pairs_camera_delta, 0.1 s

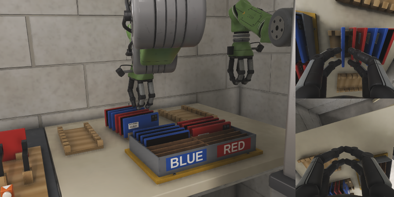R 353 -64 985, 4 98 19, 21 18 -96, 0, tips 18 -7 144, 18 4 144, -18 5 143, -18 -6 143. L -25 20 913, -1 96 29, -51 -26 82, 15, tips 19 16 146, 18 -16 146, -18 -16 147, -18 16 147. Base. Camera 317, -4 -98 -20

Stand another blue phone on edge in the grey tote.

R: position x=+0 y=+0 z=+0 thumb thumb_x=+0 thumb_y=+8 thumb_z=-4 index index_x=+0 index_y=-13 index_z=-7 middle middle_x=+0 middle_y=-12 middle_z=-6 ring ring_x=+0 ring_y=+12 ring_z=-6 | L: position x=+0 y=+15 z=+3 rotation rx=+0.1 ry=+0.0 rz=+0.1 grip=-1 thumb thumb_x=+0 thumb_y=+0 thumb_z=+0 index index_x=+0 index_y=+0 index_z=+0 middle middle_x=+0 middle_y=+0 middle_z=+0 ring ring_x=+0 ring_y=+0 ring_z=+0
